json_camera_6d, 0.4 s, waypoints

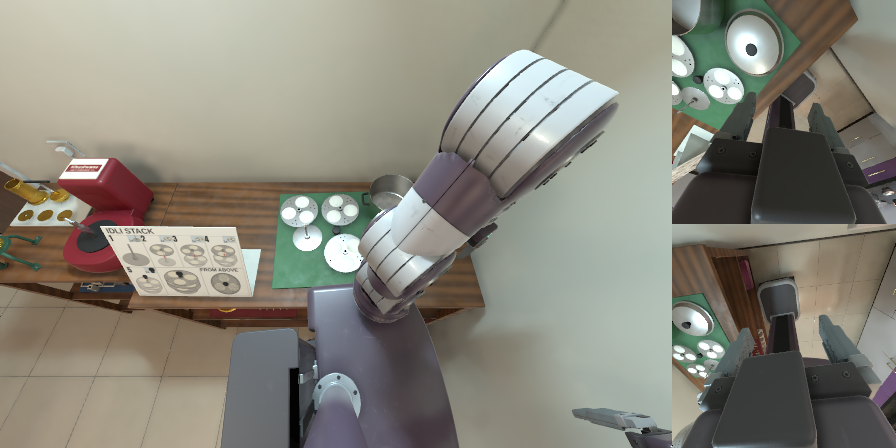R 403 346 354, 0 49 87, 9 87 -49, 94. L 296 43 619, 1 50 87, 55 72 -42, 76. Base. Head 85 60. Camera 913, 0 -49 -87
{"right": {"position": [0.403, 0.346, 0.354], "rotation": [0.996, -0.076, 0.045, 0.089, 0.867, -0.490], "gripper": 0.094}, "left": {"position": [0.296, 0.043, 0.619], "rotation": [0.837, -0.478, 0.267, 0.548, 0.724, -0.419], "gripper": 0.076}, "base": [0.000, 0.000, 0.000], "head": [1.482, 1.055]}

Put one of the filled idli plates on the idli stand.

{"right": {"position": [0.403, 0.347, 0.355], "rotation": [0.996, -0.077, 0.044, 0.089, 0.867, -0.491], "gripper": 0.094}, "left": {"position": [0.212, 0.027, 0.670], "rotation": [0.632, -0.675, 0.380, 0.775, 0.551, -0.310], "gripper": 0.068}, "base": [0.000, 0.000, 0.000], "head": [1.482, 1.055]}
